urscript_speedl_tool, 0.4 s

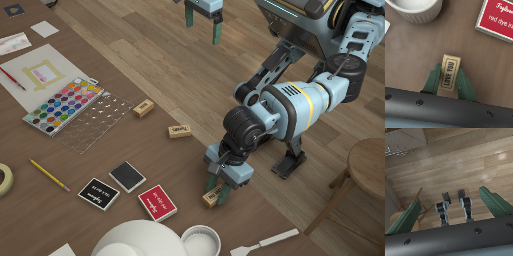R 32 633 981, 0 100 0, -64 0 76, 110. L 59 790 510, -26 95 -20, -64 -1 77, 29. Camera 820, 0 73 68, 100 0 0

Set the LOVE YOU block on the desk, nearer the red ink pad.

speedl(in_tool([0.000, 0.000, 0.000, 0.00, 0.00, 0.00]), a=5) # right
rq_move(0) # right
speedl(in_tool([-0.005, 0.000, 0.015, 0.00, 0.00, 0.00]), a=5) # left
rq_move(255) # left
